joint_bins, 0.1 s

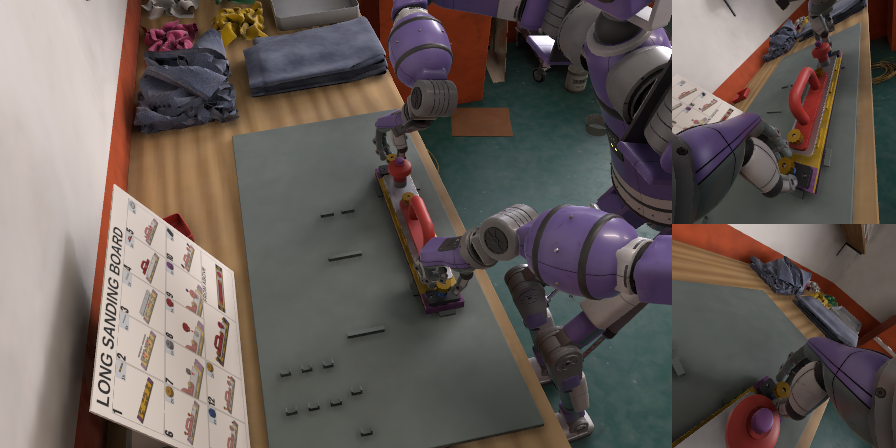R joints 128 37 -117 126 68 -102 156, 427 -185 64, 0 0 -100, 41 -91 0, 25, tips 15 27 125, 24 66 125, 6 68 125, -10 43 56. L joints 135 70 -125 128 70 -35 19, 428 180 63, 0 0 -100, -69 72 0, 25, tips 15 -26 124, 24 -66 125, 6 -66 125, -10 -42 56. Torso joints 397. Base. Camera 695 856 915, -9 -71 -70, -98 19 -7

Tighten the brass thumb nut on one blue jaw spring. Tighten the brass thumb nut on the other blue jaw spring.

132 137 122 138 109 139 102 90 128 129 129 128 128 128 128 127 128 128 129 129 119 125 136 136 101 106 178 91 128 128 128 128 128 128 128 127 128 128 128 129 128 128 128 128
